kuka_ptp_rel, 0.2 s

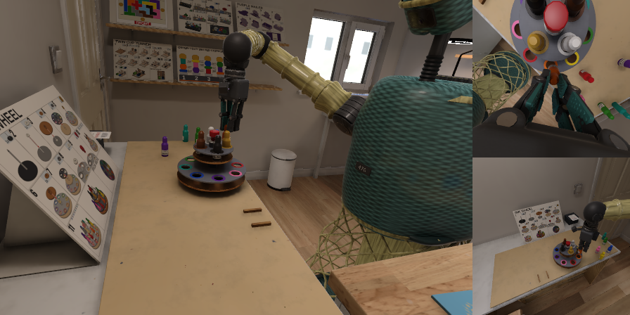R joints 133 52 64 121 -64 -86 -147, 591 -204 1054, 0 -1 -100, 49 -87 1, 16. Torso joints 535. Camera 882 577 1282, -36 -86 -38, -93 35 9

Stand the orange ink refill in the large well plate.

PTP_REL {A1 -1.69, A2 0.05, A3 0.00, A4 1.22, A5 -1.67, A6 1.24, A7 1.22}
GRIP(8.8)
SET_torso({t1 1.2})
